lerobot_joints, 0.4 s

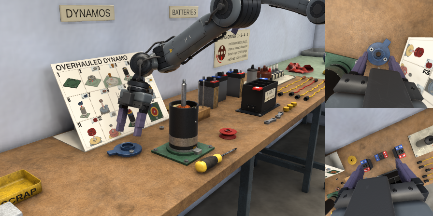R joints -5 -2 14 116 -16 -85 12, 467 -321 337, 42 -7 -91, -17 -99 0, 94. L joints 5 0 -6 61 47 -62 61, 386 351 72, -5 36 -93, 99 13 0, 61. Torso joints 727. Base. Camera -309 937 427, 65 -70 -30, -73 -68 -1
{"right_j1.pos": -5.3, "right_j2.pos": -1.8, "right_j3.pos": 13.9, "right_j4.pos": 116.0, "right_j5.pos": -16.3, "right_j6.pos": -85.2, "right_j7.pos": 12.2, "right_grip.pos": 100, "left_j1.pos": 4.7, "left_j2.pos": 0.5, "left_j3.pos": -5.6, "left_j4.pos": 60.7, "left_j5.pos": 46.6, "left_j6.pos": -62.4, "left_j7.pos": 60.9, "left_grip.pos": 65, "t1.pos": 727.2, "forward.pos": 0.0, "left.pos": 0.0, "turn_left.pos": 0.0}

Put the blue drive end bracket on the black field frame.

{"right_j1.pos": -5.3, "right_j2.pos": -1.8, "right_j3.pos": 13.9, "right_j4.pos": 116.0, "right_j5.pos": -16.3, "right_j6.pos": -85.2, "right_j7.pos": 12.2, "right_grip.pos": 100, "left_j1.pos": 8.3, "left_j2.pos": -0.4, "left_j3.pos": -0.5, "left_j4.pos": 50.2, "left_j5.pos": 39.3, "left_j6.pos": -55.6, "left_j7.pos": 65.3, "left_grip.pos": 65, "t1.pos": 727.2, "forward.pos": 0.0, "left.pos": 0.0, "turn_left.pos": 0.0}
